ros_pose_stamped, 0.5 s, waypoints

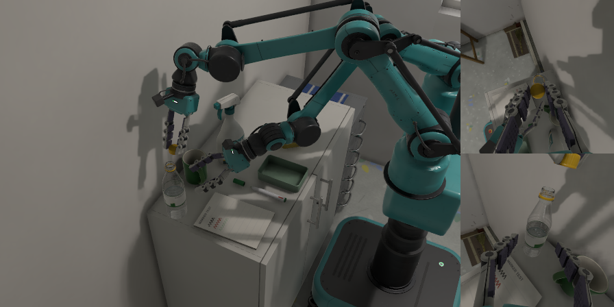R 607 438 936, 67 59 -45, 66 -75 0, 81. L 656 466 1078, 5 37 -93, 99 -14 0, 30. Camera 18 1270 2029, 35 -62 -70, -88 -47 -3
right_pose: {position: {x: 0.6068, y: 0.4382, z: 0.9360}, orientation: {x: -0.795, y: -0.302, z: -0.492, w: 0.187}}
right_gripper: {position: 0.0809}
left_pose: {position: {x: 0.6555, y: 0.4658, z: 1.0776}, orientation: {x: -0.741, y: -0.644, z: -0.144, w: 0.126}}
left_gripper: {position: 0.0304}

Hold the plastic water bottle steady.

right_pose: {position: {x: 0.6110, y: 0.4428, z: 0.9314}, orientation: {x: -0.792, y: -0.305, z: -0.493, w: 0.189}}
left_pose: {position: {x: 0.6554, y: 0.4651, z: 1.0784}, orientation: {x: -0.741, y: -0.644, z: -0.144, w: 0.126}}
left_gripper: {position: 0.0000}
